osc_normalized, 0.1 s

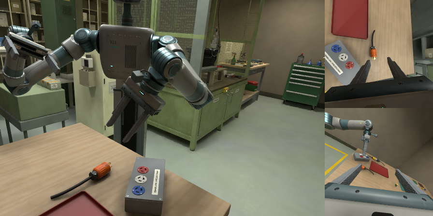R 596 -182 327, 64 70 -31, 75 -51 41, 128. L 710 141 159, 4 -51 -86, -37 -80 46, 64. Camera 1282 303 451, -94 -5 -33, -8 99 8

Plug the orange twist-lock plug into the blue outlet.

[0.000, 0.000, 0.000, 0.000, 0.000, 0.000, -1.00, 0.023, -0.055, -0.033, 0.095, 0.036, -0.059, 0.00]
